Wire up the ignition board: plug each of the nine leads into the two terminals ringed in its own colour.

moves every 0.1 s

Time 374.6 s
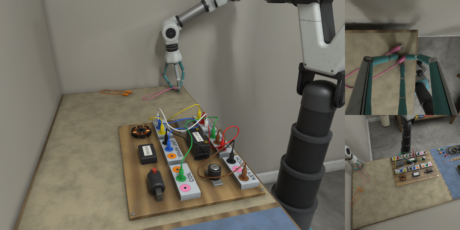C527 R504621566512599510595492470028t500478700i515508698m481511699e572503569

hold
Rt500503501m503498501
hold
Rt500504500
Rt500506499m504498500
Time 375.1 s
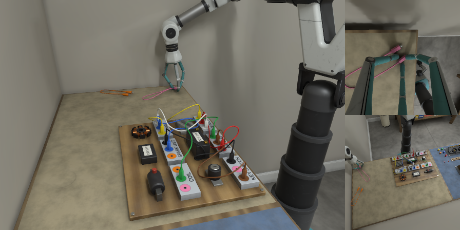C527 R504621566512599510595492470023t500482700i515508698m484509700e572503569

Rt500506499m504497500
Rt500505500m505497500
Rt500505500m505497500
Rt500505499
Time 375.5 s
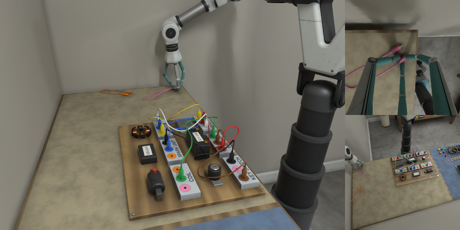C527 R504621566512599510595492470015t500487700i515508698m489506700e572503569

Rt500507498
Rt500507498m502499499
Rt500508497
Ri500499500
